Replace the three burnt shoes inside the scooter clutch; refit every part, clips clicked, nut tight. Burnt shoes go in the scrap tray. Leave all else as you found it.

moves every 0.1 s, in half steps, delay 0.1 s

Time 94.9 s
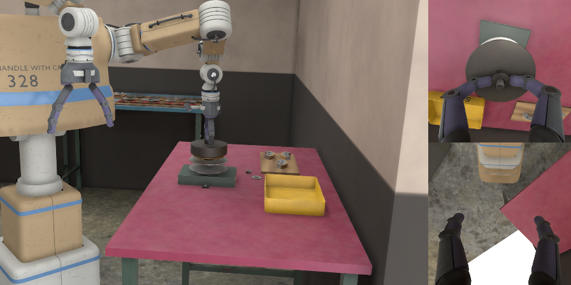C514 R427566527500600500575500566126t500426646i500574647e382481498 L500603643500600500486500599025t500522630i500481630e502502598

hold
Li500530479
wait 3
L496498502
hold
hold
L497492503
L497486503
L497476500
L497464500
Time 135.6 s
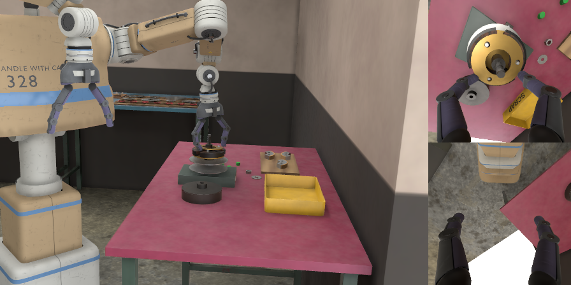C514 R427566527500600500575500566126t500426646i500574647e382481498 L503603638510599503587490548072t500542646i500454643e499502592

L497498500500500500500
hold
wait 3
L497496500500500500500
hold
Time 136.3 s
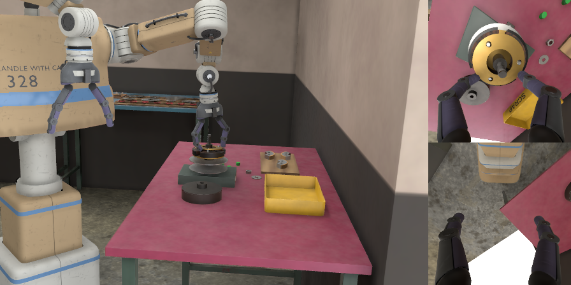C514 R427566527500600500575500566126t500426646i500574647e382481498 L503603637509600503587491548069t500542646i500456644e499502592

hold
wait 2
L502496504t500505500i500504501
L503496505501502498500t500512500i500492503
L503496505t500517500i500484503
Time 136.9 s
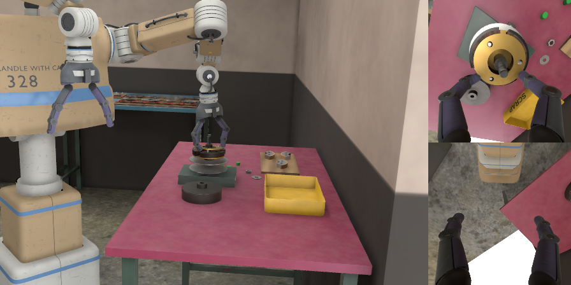C514 R427566527500600500575500566126t500426646i500574647e382481498 L503603638509600503587491548082t500550646i500452646e499502592

Lt500513500i500485502
hold
Li500496500
hold
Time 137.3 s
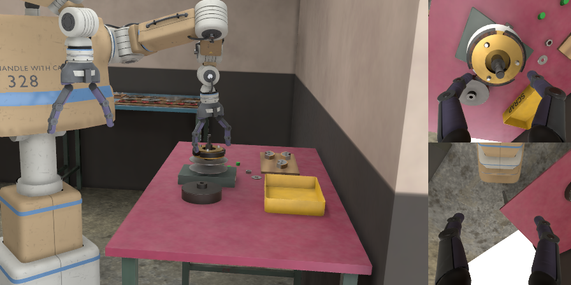C514 R427566527500600500575500566126t500426646i500574647e382481498 L503603638509600504587490548104t500560646i500440647e499502592

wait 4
L497498500
hold
L496498502498498499500
L494496508494484498500
L492496516490470497500
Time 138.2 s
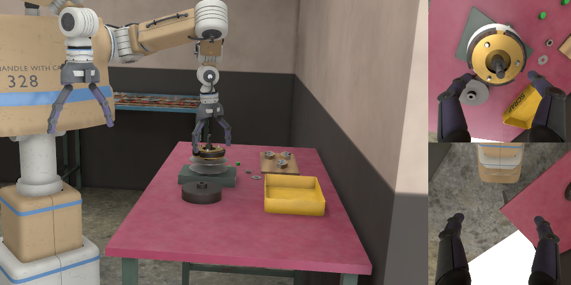C514 R427566527500600500575500566126t500426646i500574647e382481498 L503603638510600502585491552104t500560646i500440647e500502594

L488498527483456496500
L487500531480446496500
L488502527481452498500
L492502516487466500500
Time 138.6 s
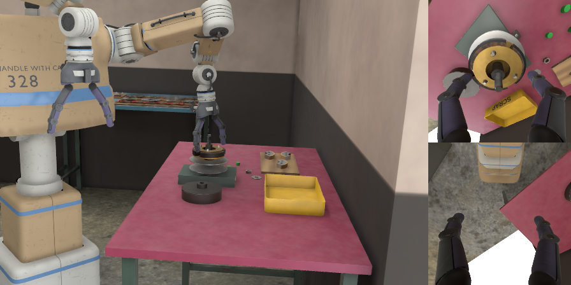C514 R427566527500600500575500566126t500426646i500574647e382481498 L502604644512599493563497578104t500560646i500440647e504501609

L494500508493482499500
hold
hold
L496496502500500500500
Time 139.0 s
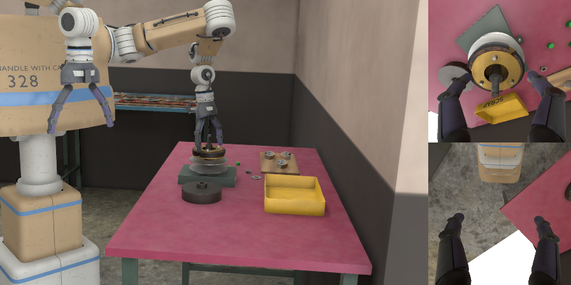C514 R427566527500600500575500566126t500426646i500574647e381481498 L501604644513599491556500583104t500560646i500440647e504501612

L496494502
L497474500
L498454499502504501500t500493500i500504500
L499454492505518504500
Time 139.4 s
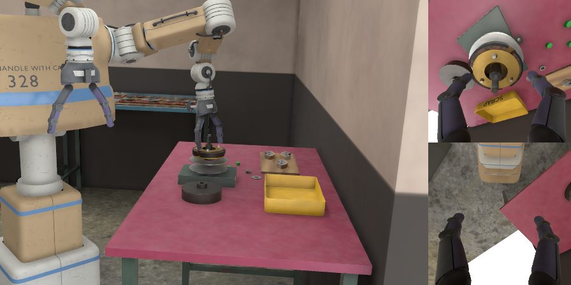C514 R427566527500600500575500566126t500426646i500574647e382481498 L501600645513599491557500582102t500559646i500441647e503498610

L500464484509536505500i500504500
L502480476512556507500t500499500i500504500
L504492470514568511500i500504500
L506500471512566510500t500503500i500501500
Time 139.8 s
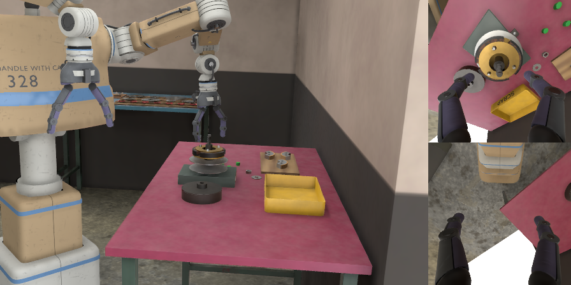C514 R427566527500600500575500566126t500426646i500574647e382481498 L502595640505600496583498556092t500554646i500446647e499496598

L503506477508552509500t500498500i500507500
L500514487505532507500t500501500i500499500
L497524497t500496500i500505500
L496528502t500499500i500498500
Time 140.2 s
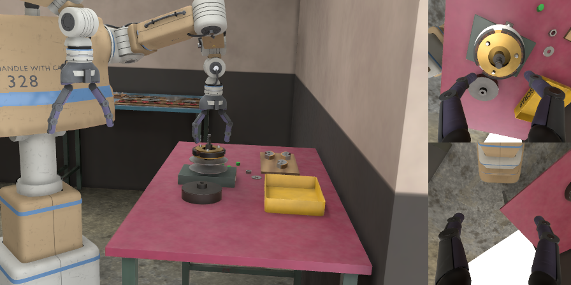C514 R427566527500600500575500566126t500426646i500574647e382481498 L503599637499600500594501533089t500554646i500448647e498501592

L497530500
L497528500t500501500
L497524500t500495500i500505500
L496516499t500489495i500511496
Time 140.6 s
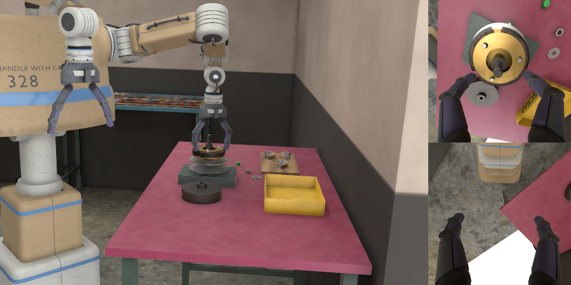C514 R427566527500600500575500566126t500426646i500574647e382481498 L503605637499600500594501534087t500552646i500448647e500506592

Lt500491497i500508497
Lt500498501i500503501
Lt500496502i500507502
Lt500496502
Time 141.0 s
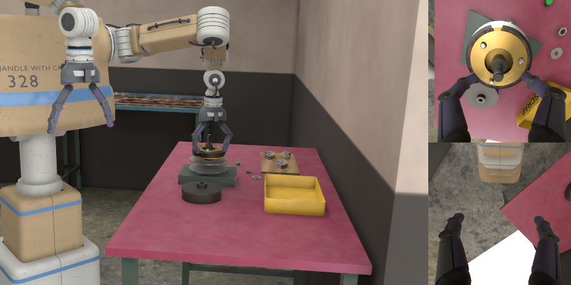C514 R427566527500600500575500566126t500426646i500574647e382481498 L503606637499600500594500534076t500547645i500454646e500506592

Lt500491500i500512500
Li500511500
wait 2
L496490502502500494500
L495484503505500488500
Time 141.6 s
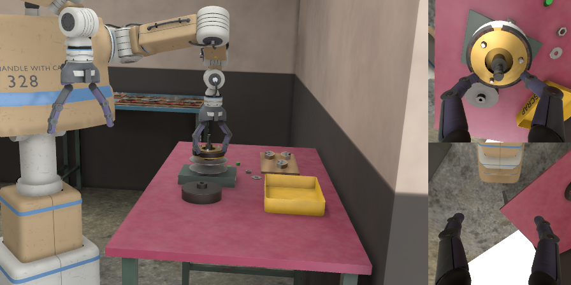C514 R427566527500600500575500566126t500426646i500574647e382481498 L503606637500600500594500534074t500545646i500455647e500506592

L495480503504500485500
L495480503506498487500
L499484507503488490500
L502490510499480494500
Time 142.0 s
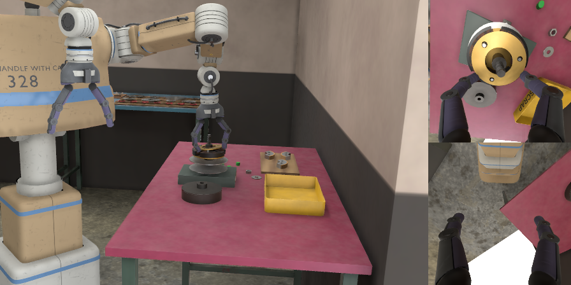C514 R427566527500600500575500566126t500426646i500574647e382481498 L503603637509600503593490535073t500545646i500455647e499504590

L504496511497478497500
L504498508498482499500e502498504
L501498506e500496500
hold
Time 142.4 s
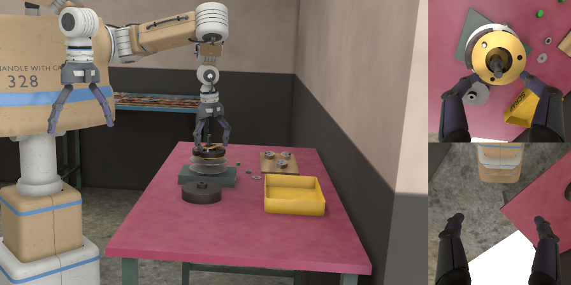C514 R427566527500600500575500566126t500426646i500574647e382481498 L504603638510599503587490548072t500544646i500456647e499503592

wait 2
Lt500494500i500508500
Lt500498500i500503500
Lt500501500i500499500
Lt500503500i500497500
Lt500505500i500495500
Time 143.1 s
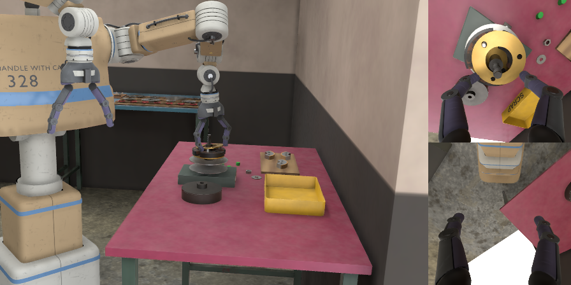C514 R427566527500600500575500566126t500426646i500574647e382481498 L504603638510599504587489548076t500547646i500455647e499503592

Lt500516500i500483500
Lt500514500i500481499
Lt500508500i500482499
Li500496499
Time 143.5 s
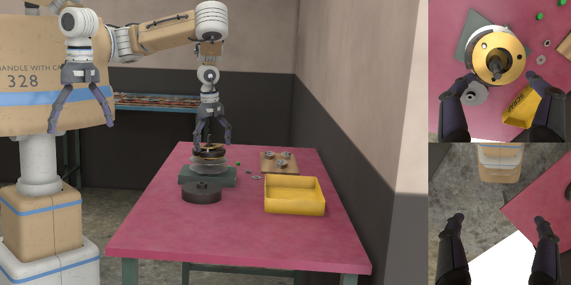C514 R427566527500600500575500566126t500426646i500574647e382481498 L504603639510599504587489548105t500561646i500439647e499503592

Li500503500
hold
hold
hold
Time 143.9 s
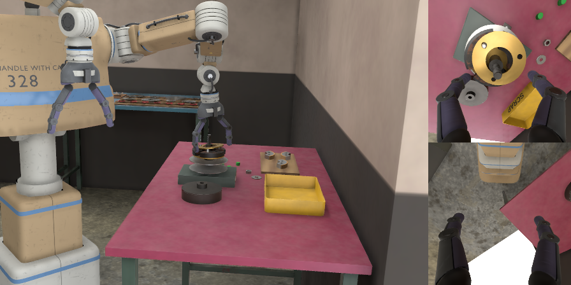C514 R427566527500600500575500566126t500426646i500574647e382481498 L504603639510599504587489548105t500561646i500439646e499503592

L497498500i500501500
L496498502498496499500
L494498508494484498500
L490496515488470498500
L487498523483456499500
L486500527478446498500
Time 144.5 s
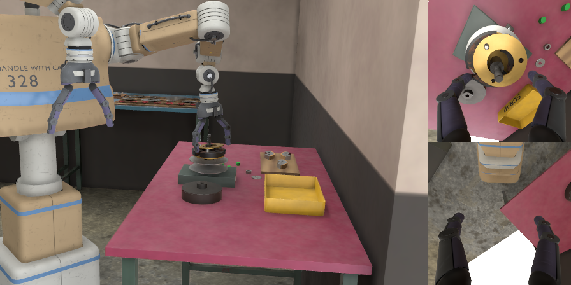C514 R427566527500600500575500566126t500426646i500574647e382481498 L503603640511599500579492560105t500561646i500440646e502502600

L485502524481452498500
L489502517487466500500
L492500506494482501500
L496498502
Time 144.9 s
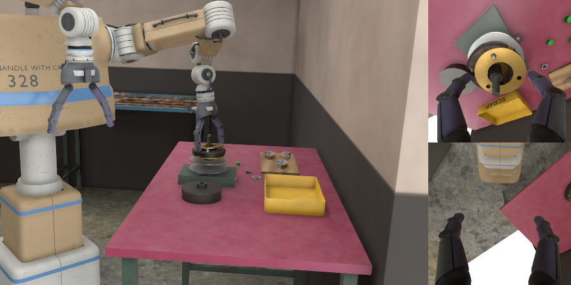C514 R427566527500600500575500566126t500426646i500574647e382481498 L501604645513599492557499582105t500561646i500440646e505502611

hold
hold
hold
hold
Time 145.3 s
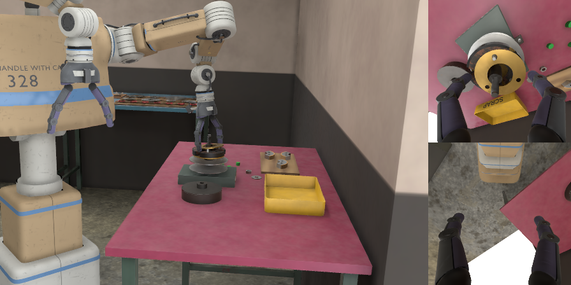C514 R427566527500600500575500566126t500426646i500574647e382481498 L501604645513599492556500583105t500561646i500440646e505502611

hold
L496496502
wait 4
Lt500496500i500506500
hold
Lt500496500i500506500
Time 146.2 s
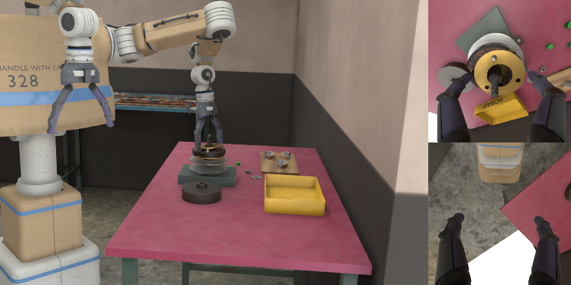C514 R427566527500600500575500566126t500426646i500574647e382481498 L501604645513599492556500583098t500558646i500444646e505502611

Li500506500
Lt500498500i500506500
Lt500498500i500501500
Lt500496500
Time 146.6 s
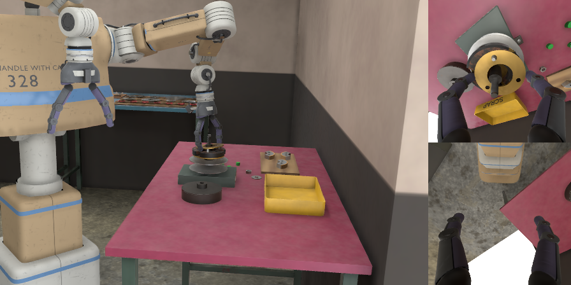C514 R427566527500600500575500566126t500426646i500574647e382481498 L501604645513599492556500583092t500556646i500448646e505502611

Lt500498500i500506500
Lt500496501i500512501
Lt500496501i500513501
Lt500493500i500513500
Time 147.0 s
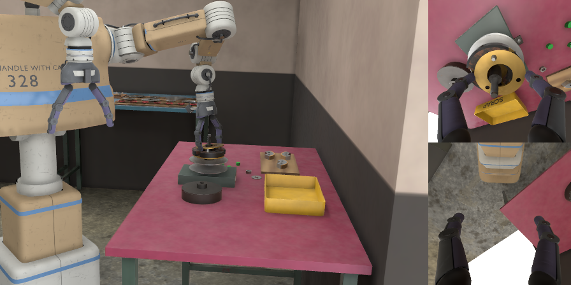C514 R427566527500600500575500566126t500426646i500574647e382481498 L501604645513599492556500583090t500555646i500449647e505502611

L499498502
Li500511500
hold
Li500512500
L497494500
L497484500
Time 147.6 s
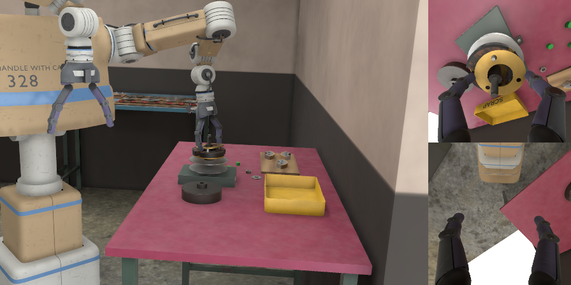C514 R427566527500600500575500566126t500426646i500574647e382481498 L501604645513599492556500583089t500554646i500449646e505502611

L497472500
L497466500
L496464502t500494500i500512500
L497466503t500496500i500511500
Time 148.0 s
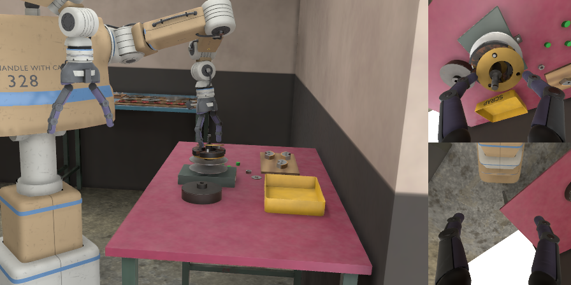C514 R427566527500600500575500566126t500426646i500574647e382481498 L501599644513599492556500583078t500549646i500454647e503498609

L499468502t500496500i500508500
L497478500t500496500i500506499
Lt500498499i500499493
Lt500495494
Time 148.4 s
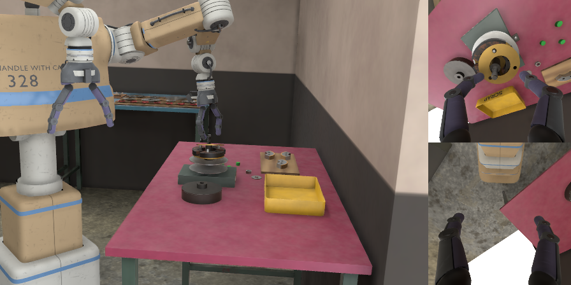C514 R427566527500600500575500566126t500426646i500574647e382481498 L501594645513599492556499583062t500543646i500465644e502495608

Lt500496493i500497493
Lt500496493i500501493
Lt500497494i500503493
Lt500497496i500504493
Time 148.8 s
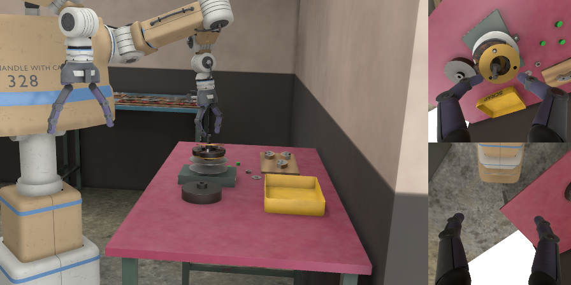C514 R427566527500600500575500566126t500426646i500574647e382481498 L501594645513599492556500583058t500538638i500465636e502495608

Lt500498497i500505496
Lt500498497i500505498
Lt500497496i500505499
Lt500496496i500505500
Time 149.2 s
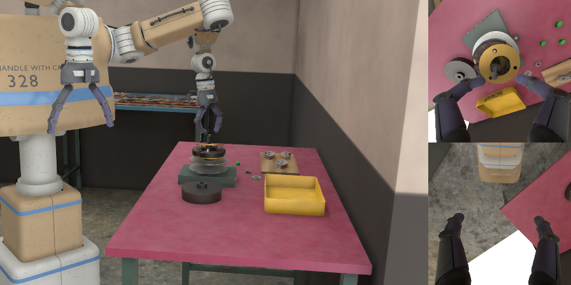C514 R427566527500600500575500566126t500426646i500574647e382481498 L501594645513599492556500583049t500535633i500470631e502495608

Lt500496498i500505500
Lt500496499i500505500
Li500505500
Lt500498500i500505500
